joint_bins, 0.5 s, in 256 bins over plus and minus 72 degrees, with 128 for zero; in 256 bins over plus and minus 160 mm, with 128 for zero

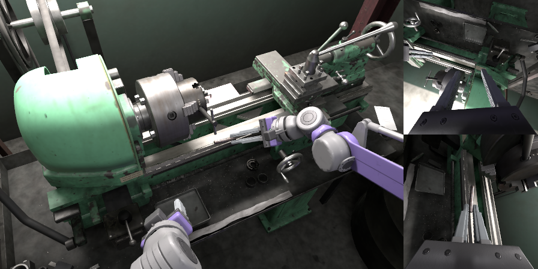R joints 8 25 114 53 58 59, 629 -109 262, 54 60 -59, 80 -15 58, 9. L joints 8 -20 89 23 47 -1, 431 177 396, 62 -18 -77, -17 92 -35, 50. Torso joints 283. Camera 177 228 992, 55 -27 -79, -42 -91 2

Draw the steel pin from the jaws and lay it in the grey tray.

113 137 146 109 130 177 0 128 128 128 128 128 128 160 128
